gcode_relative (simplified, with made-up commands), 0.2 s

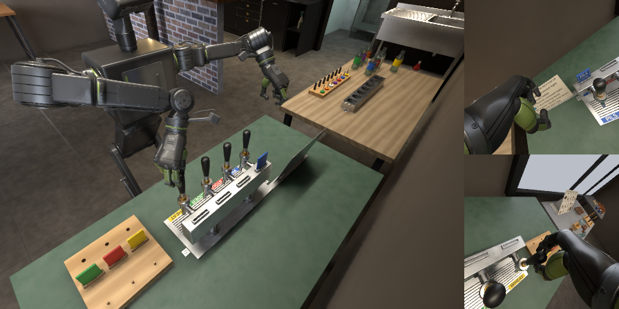R 491 -148 1068, 0 1 -100, 51 -86 -1, 21, tips 14 30 124, 24 66 125, 6 65 124, -9 40 60, -21 39 55. L 486 288 1139, 0 -1 -100, -100 -3 0, 17, tips 17 -24 106, 17 -70 108, 6 -43 74, -10 -40 66, -21 -40 59. Base. Camera 903 -373 1590, -49 54 -69, 72 70 3

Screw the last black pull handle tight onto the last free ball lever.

T1 G91 G1 X0.0 Y0.0 Z0.0 A-0.2 B0.2 C-24.1 S5.8
T1 M100 (thumb) -0.9 -6.5 2.7
T1 M100 (index) 0.6 2.5 1.0
T1 M100 (middle) 0.2 2.5 1.6
T1 M100 (little) -0.1 0.0 -1.0
T2 G91 G1 X0.4 Y0.1 Z-0.2 A0.0 B0.0 C0.0 S17.6
